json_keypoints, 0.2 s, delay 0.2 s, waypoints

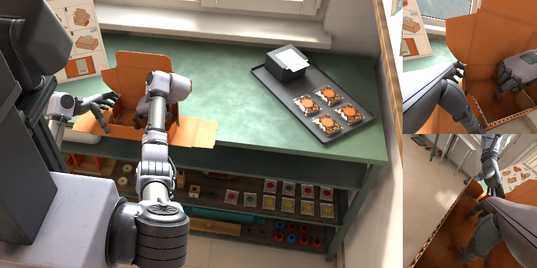R 624 -17 817, 7 1 -100, 7 100 1, 47, tips 14 3 124, 24 85 125, 5 44 72, -11 40 65, -27 38 58. L 622 108 837, -6 -71 -71, -100 3 5, 96, tips 12 21 119, 29 -131 106, 5 -122 115, -17 -113 118, -41 -109 98. Base. Camera -281 -364 1866, 64 12 -76, 16 -99 -2
{"right": {"points": [615.8, -17.7, 936.6, 621.5, -49.9, 816.4, 625.9, 16.6, 817.3], "thumb": [14.1, 2.7, 123.6], "index": [24.0, 85.1, 124.8], "middle": [5.0, 43.7, 72.5], "ring": [-11.3, 40.1, 65.1], "little": [-27.1, 37.6, 58.3]}, "left": {"points": [629.2, 192.7, 922.0, 564.6, 109.4, 840.4, 680.3, 106.4, 834.2], "thumb": [11.6, 21.4, 118.8], "index": [28.9, -131.4, 105.7], "middle": [5.0, -122.3, 114.7], "ring": [-16.8, -112.6, 118.0], "little": [-41.3, -109.3, 98.2]}, "base": [0.0, 0.0, 0.000]}

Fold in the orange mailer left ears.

{"right": {"points": [610.5, -18.7, 919.4, 614.0, -49.0, 799.2, 619.0, 13.6, 799.9], "thumb": [15.1, 5.9, 124.2], "index": [23.9, 85.8, 125.9], "middle": [5.0, 43.7, 71.9], "ring": [-11.4, 40.1, 65.2], "little": [-27.3, 38.5, 56.6]}, "left": {"points": [626.5, 192.5, 921.1, 562.5, 108.4, 839.9, 678.3, 106.0, 834.0], "thumb": [12.9, 17.5, 120.0], "index": [28.8, -125.4, 109.4], "middle": [5.0, -118.7, 117.2], "ring": [-17.6, -118.3, 113.9], "little": [-42.2, -113.9, 95.0]}, "base": [0.2, -0.1, 0.000]}
